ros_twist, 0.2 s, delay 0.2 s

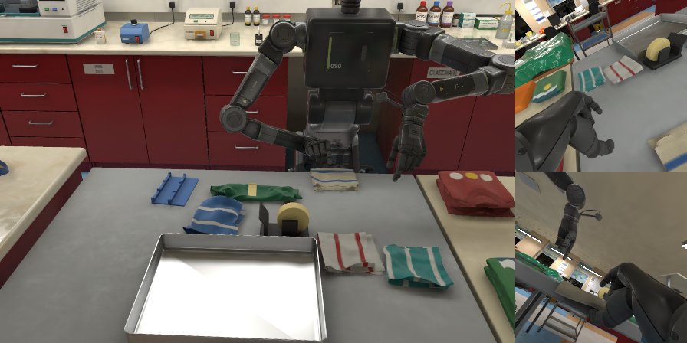R 333 -73 814, 93 15 -34, 35 0 94, 31, tips 15 15 124, 15 78 125, 7 44 74, -10 40 66, -21 39 60. L 497 83 899, -1 -26 -97, -100 0 1, 36, tips 15 -12 124, 15 -82 125, 6 -44 74, -10 -40 66, -22 -39 59. Base. Camera 1567 -259 1520, -86 -3 -51, -3 100 0

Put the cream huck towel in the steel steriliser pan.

right_twist: {linear: {x: 0.003, y: 0.003, z: 0.007}, angular: {x: 0.02, y: 0.11, z: 0.00}}
right_gripper: {position: 0.022}
right_thumb: {thumb_x: 0.000, thumb_y: 0.022, thumb_z: 0.000}
right_index: {index_x: 0.000, index_y: -0.008, index_z: 0.000}
right_middle: {middle_x: 0.000, middle_y: 0.000, middle_z: 0.000}
right_ring: {ring_x: 0.000, ring_y: 0.000, ring_z: 0.000}
right_little: {little_x: 0.000, little_y: 0.000, little_z: 0.000}
left_twist: {linear: {x: 0.000, y: 0.000, z: 0.000}, angular: {x: 0.00, y: 0.00, z: 0.00}}
left_gripper: {position: 0.036}
left_thumb: {thumb_x: 0.000, thumb_y: 0.000, thumb_z: 0.000}
left_index: {index_x: 0.000, index_y: 0.000, index_z: 0.000}
left_middle: {middle_x: 0.000, middle_y: 0.000, middle_z: 0.000}
left_ring: {ring_x: 0.000, ring_y: 0.000, ring_z: 0.000}
left_little: {little_x: 0.000, little_y: 0.000, little_z: 0.000}
cmd_vel: {linear: {x: 0.000, y: 0.000}, angular: {z: 0.00}}
